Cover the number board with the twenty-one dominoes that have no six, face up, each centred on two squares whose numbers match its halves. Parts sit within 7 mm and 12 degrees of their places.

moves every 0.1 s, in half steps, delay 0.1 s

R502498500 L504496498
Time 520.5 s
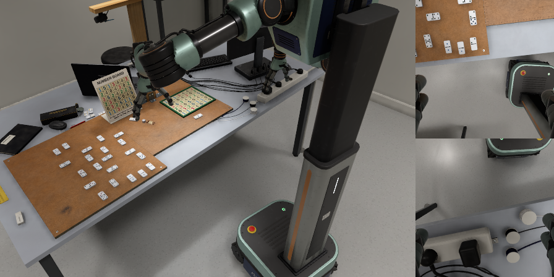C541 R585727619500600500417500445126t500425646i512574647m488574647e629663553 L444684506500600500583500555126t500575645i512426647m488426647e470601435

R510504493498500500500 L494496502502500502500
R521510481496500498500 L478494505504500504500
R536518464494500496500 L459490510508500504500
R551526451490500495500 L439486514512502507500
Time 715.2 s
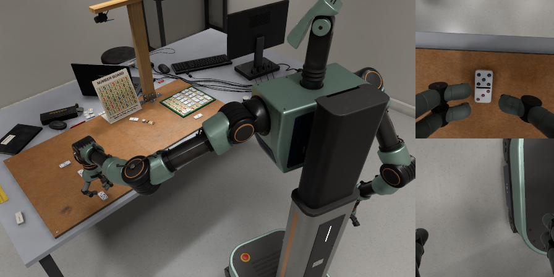C541 R650841478500600500405500469126t500425646i512574647m488574647e661712444 L386756467500600500427501432027t500523629i512479631m488479631e447683418

hold
hold
hold
hold
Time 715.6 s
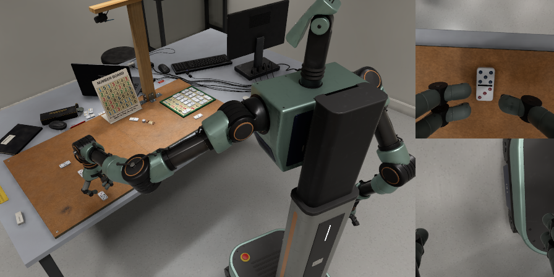C541 R650841478500600500405500469126t500425646i512574647m488574647e660712445 L386756467500600500426500432027t500523629i512479631m488479631e447683419

hold
L504518502
L504538502
L502538502500498500500
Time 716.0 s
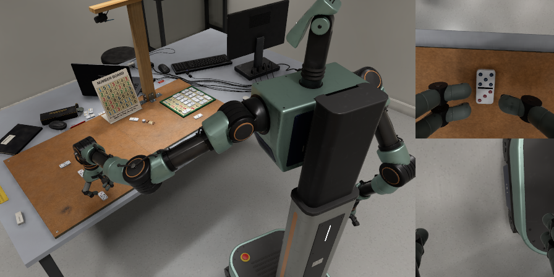C541 R650841478500600500405500469126t500425646i512574647m488574647e660712444 L386760468501600500427500432027t500523629i512479631m488479631e448686420

L502526502
L502512500
hold
hold
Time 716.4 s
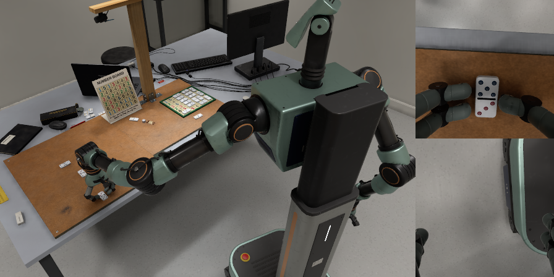C541 R650841478500600500405500469126t500425646i512574647m488574647e660712444 L386764468501600500427500432027t500523629i512479631m488479631e449689422

Lt500494500i500504500m500504500
Li500505500m500505500
Lt500495500i500505500m500505500
Lt500497500i500505500m500505500
Lt500502500i500501500m500501500
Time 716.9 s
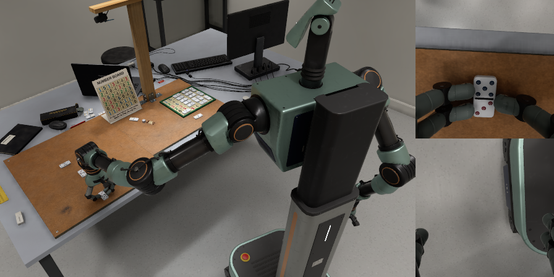C541 R650841478500600500405500469126t500425646i512574647m488574647e660712444 L386764468500600500427500432018t500518630i512483631m488483631e449689422

Lt500499498i500502499m500502499
Lm500502498
L502490500t500496498i500503498m500503498
L502482502500498500500i500503499
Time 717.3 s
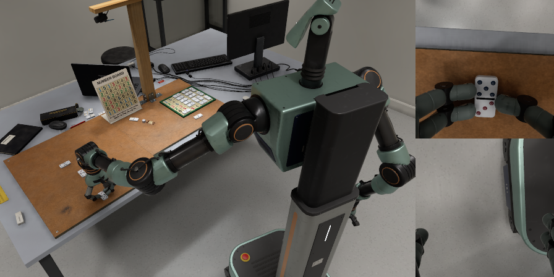C541 R650841478500600500405500469126t500425646i512574647m488574647e660712444 L386763468500600500427500432018t500519629i512484631m488484631e449689422

L505472510500488500500m500503499
L511468521500476500500
L518470533500460500500
L523476545500446500500
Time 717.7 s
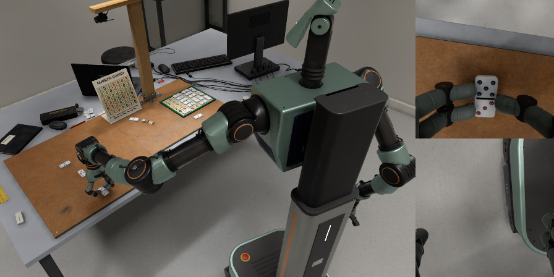C541 R650841478500600500405500469126t500425646i512574647m488574647e660712444 L388758472500600500440500420018t500518630i512484631m488484631e448687421

L527484554500436500500
L527492558500430500500
L529496558500428500500
L529496558500430500500
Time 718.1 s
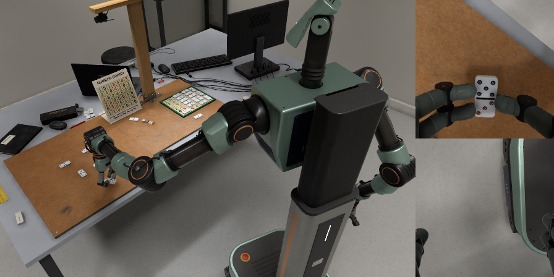C541 R650841478500600500405500469126t500425646i512574647m488574647e660712444 L394756484501600500487500401018t500518630i512484631m488484631e450693428

L529498560500428500500
L529498560500428500500
L529498558500428502500
L529498558500428502500
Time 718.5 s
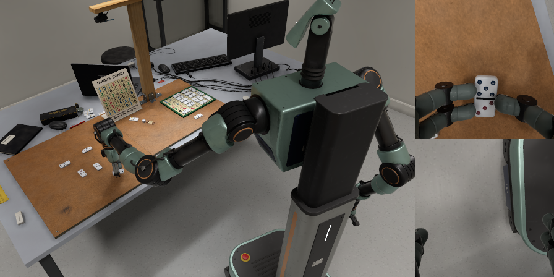C541 R650841478500600500405500469126t500425646i512574647m488574647e660712444 L400756497500600500539500408018t500518630i512484631m488484631e453699438

L529498558500428500500
L527498558500430500500
L527498556500432500500
L525498550500440500500
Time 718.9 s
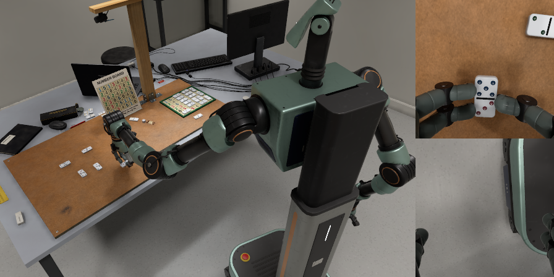C541 R650841478500600500405500469126t500425646i512574647m488574647e660712444 L405756510500600500580500440018t500518630i512484631m488484631e457703450

L520498537502454502500
L513496523502468502500
L507496510500484500500
hold
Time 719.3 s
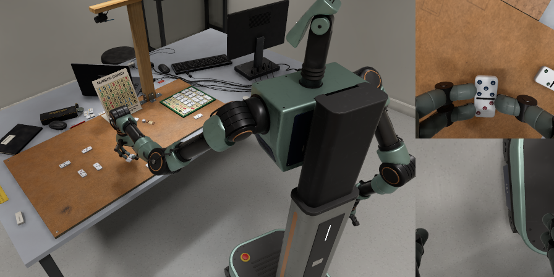C541 R650841478500600500405500469126t500425646i512574647m488574647e660712444 L408756515500600500593500462018t500518630i512484631m488484631e459704455

hold
hold
hold
B501500499
B507499492
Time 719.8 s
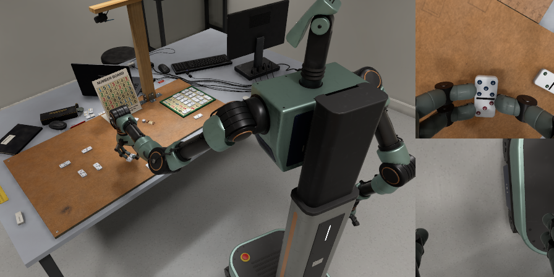C541 R650841478500600500405500469126t500425646i512574647m488574647e660712444 L408756516500600500592500462018t500518630i512484631m488484631e459704455

B517498478
B529496462
B540494448
B547492439
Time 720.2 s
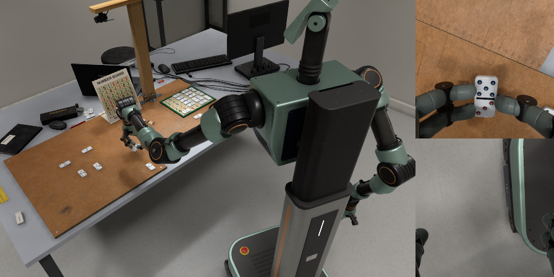C541 R650841481500600500402500479126t500425646i512574647m488574647e657712447 L413756543500600500588500453018t500518630i512484631m488484631e457704478

B553491432
B552491432
B552491432
B546492438
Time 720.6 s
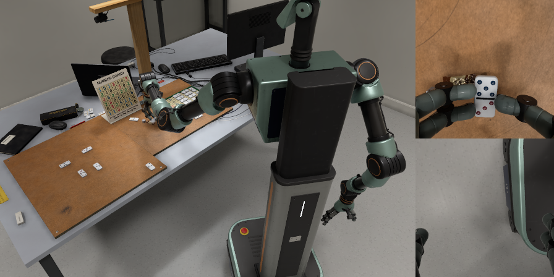C541 R651841489500600500400500499126t500425646i512574647m488574647e651712454 L432756599500600500576500435018t500518630i512484631m488484631e462704526

B538493448
B530495460
B518498476
hold
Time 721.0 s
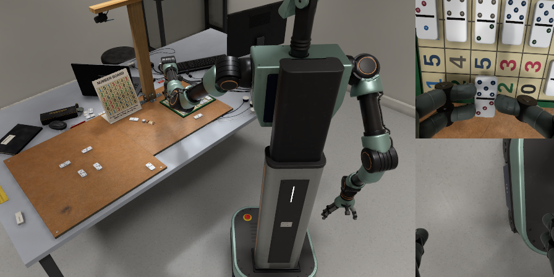C541 R653841493500600500401500512126t500425646i512574647m488574647e648711458 L449756629500600499568500427018t500518630i512484631m488484631e469704552

hold
hold
hold
hold
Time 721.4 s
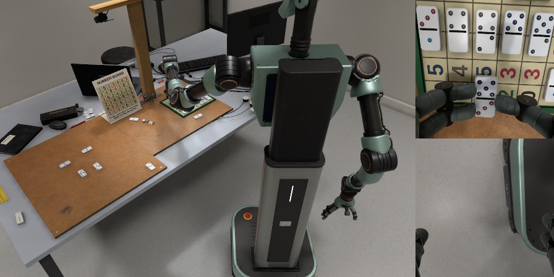C541 R653841492500600500401500512126t500425646i512574647m488574647e648711458 L449755628500600500568500426018t500518630i512484631m488484631e469704552

hold
hold
hold
L500510498
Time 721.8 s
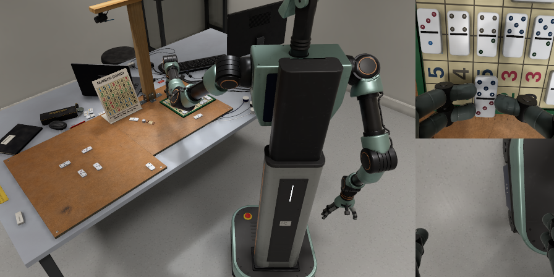C541 R653841493500600500401500512126t500425646i512574647m488574647e648712458 L449756629500600500568500426018t500518630i512484631m488484631e469704553

L500526500500498500500
L500530500
L500524500
L500512498
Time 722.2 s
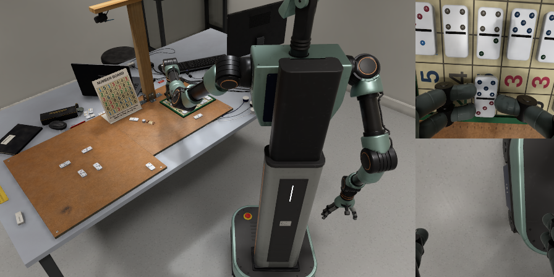C541 R653841493500600500401500512126t500425646i512574647m488574647e648712458 L449762629500600500568500427018t500518630i512484631m488484631e471705553

hold
hold
Lt500498499i500502499m500502499
L500496500t500501500i500501500m500501500
L500494500t500502500i500498500m500498500
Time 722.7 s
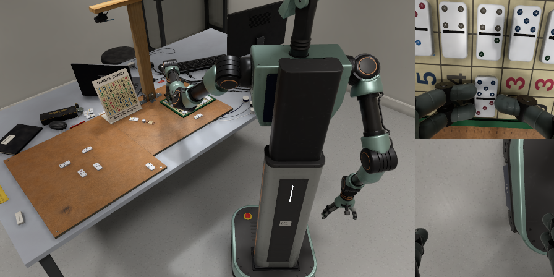C541 R653841493500600500401500512126t500425646i512574647m488574647e648712458 L449762629500600500568500427018t500519630i512484631m488484631e471705553

L502492498t500503500i500497500m500497500
L502486498t500504500i500494500m500494500
L500482496i500496500m500496500
L490480491500504500500t500501500
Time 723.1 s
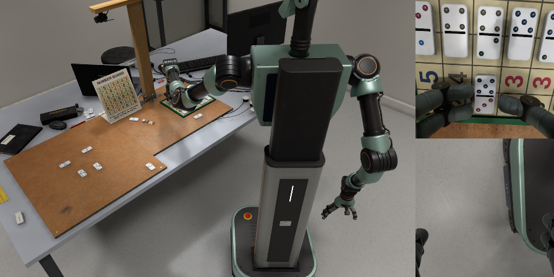C541 R653841493500600500401500512126t500425646i512574647m488574647e648712458 L449760629500600500568500427026t500523630i512479631m488479631e470705553

L477480481500510500500
L462480468500516500500
L451484455500520500500
L441490448500524500500
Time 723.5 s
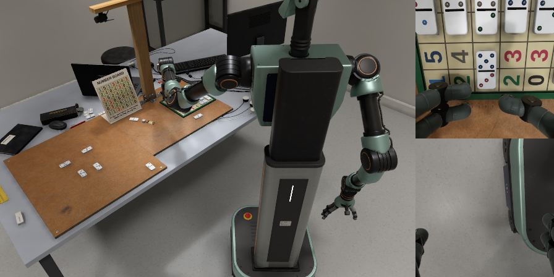C541 R653841493500600500401500512126t500425646i512574647m488574647e648712458 L441756623500600500560500420027t500523630i512479631m488479631e463702547

L437494446500526500500
L439496448500526500500
L447496455500524500500
L458496465500518500500
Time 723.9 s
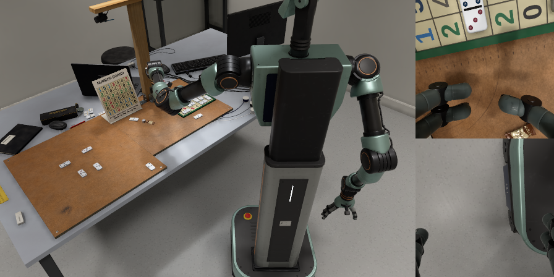C541 R653841493500600500401500512126t500425646i512574647m488574647e648712458 L428756612500600500544500410027t500523630i512479631m488479631e454696537

L473498476500510500500
L487498487500506500500
L498498496500502500500
hold
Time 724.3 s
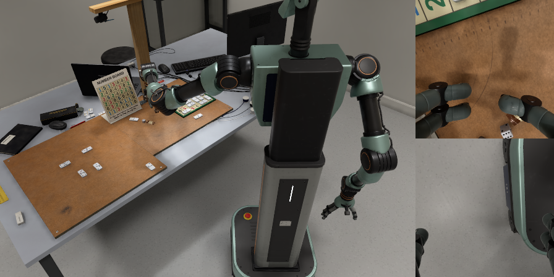C541 R653841493500600500401500512126t500425646i512574647m488574647e648712458 L424756609500600500539500408027t500523630i512479631m488479631e452694535

hold
B500504504
B499514515
B497529531
B494542545
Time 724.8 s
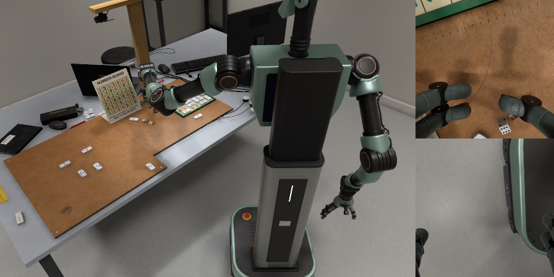C541 R650842495499600500400499509126t500425646i512574647m488574647e644712461 L418755604499600500542500409027t500523630i512479631m488479631e444694528

B493552556
B492557563
B492559565
B492553558
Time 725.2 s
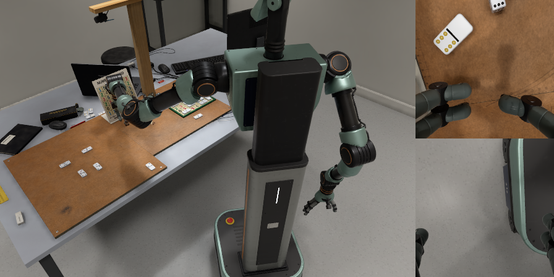C541 R625841505500600500400500491126t500425646i512574647m488574647e625712471 L377756572500600500557500418027t500523630i512479631m488479631e416694501

B494546550
B496534538
B498520523
hold
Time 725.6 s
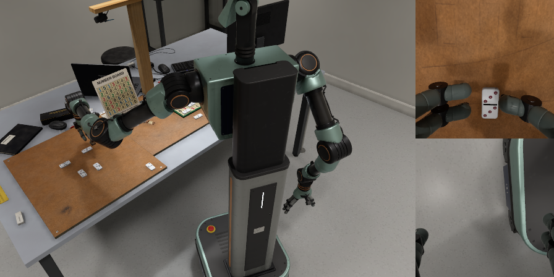C541 R604841509500600500403500478126t500425646i512574647m488574647e611712475 L350756541501600500568500426027t500523630i512479631m488479631e401694479

hold
hold
hold
hold
